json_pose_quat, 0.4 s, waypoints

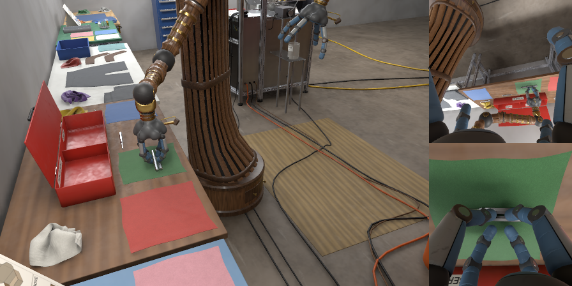R 173 -878 883, 0 1 -100, 6 -100 -1, 28, tips 0 -24 179, 24 0 179, 0 24 179, -23 0 179. L 561 -263 1240, -29 -18 -94, 94 -22 -25, 195, tips 0 110 179, 146 0 157, 0 -110 179, -146 0 157. Base. Camera 984 -1693 1599, -46 73 -51, 86 51 -3
{"right": {"position": [0.173, -0.878, 0.883], "rotation": [0.003, -1.000, -0.031, 0.000], "gripper": 0.028, "thumb": [0.000, -0.024, 0.179], "index": [0.024, 0.000, 0.179], "middle": [0.000, 0.024, 0.179], "ring": [-0.023, 0.000, 0.179]}, "left": {"position": [0.561, -0.263, 1.240], "rotation": [0.021, -0.762, -0.624, 0.173], "gripper": 0.195, "thumb": [0.000, 0.110, 0.179], "index": [0.146, 0.000, 0.157], "middle": [0.000, -0.110, 0.179], "ring": [-0.146, 0.000, 0.157]}, "base": [0.000, 0.000, 0.000]}

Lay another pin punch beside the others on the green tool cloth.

{"right": {"position": [0.173, -0.878, 0.901], "gripper": 0.035, "thumb": [0.000, -0.028, 0.179], "index": [0.027, 0.000, 0.179], "middle": [0.000, 0.027, 0.179], "ring": [-0.028, 0.000, 0.179]}, "left": {"index": [0.146, 0.000, 0.158], "ring": [-0.146, 0.000, 0.158]}}
